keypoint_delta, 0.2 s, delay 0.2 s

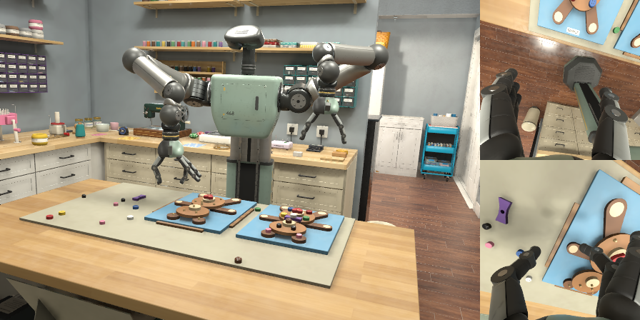R -236 362 1422, 1 100 0, 99 -1 11, 63, tips 0 -41 145, 23 102 129, 0 39 146, -23 97 134. L 311 191 1459, 0 100 0, -98 0 21, 126, tips 0 76 145, 23 -74 147, 0 -74 147, -23 -74 147. Base. Camera 1324, 1 19 98, 100 -4 0

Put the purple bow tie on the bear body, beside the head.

R438501522515499450480501548t500500500i500500501m500500500r500504496 L499499500501501500501501500 B500500500
